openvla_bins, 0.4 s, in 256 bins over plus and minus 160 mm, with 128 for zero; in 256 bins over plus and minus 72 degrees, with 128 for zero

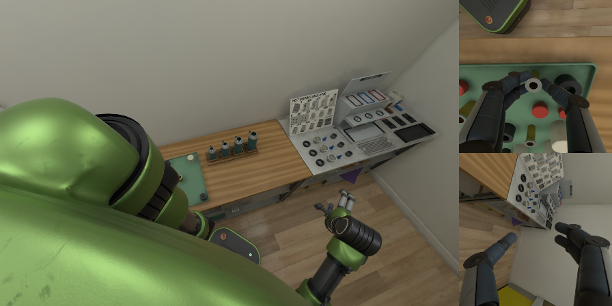R 437 191 619, 53 -37 77, 26 -79 -56, 62, tips 0 -40 146, 12 39 147, -12 39 147. L -471 360 910, 4 53 85, -98 19 -7, 11, tips 0 14 146, 12 -14 147, -12 -14 147. Base. Head 31 58. Camera 1008, 0 -54 -84

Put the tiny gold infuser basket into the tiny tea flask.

128 128 128 128 128 128 126 128 128 128 128 128 128 128 128 128 129 122 121 128 128 128 0 128 127 127 128 129 127 128 129 127 128 128 128 128 128
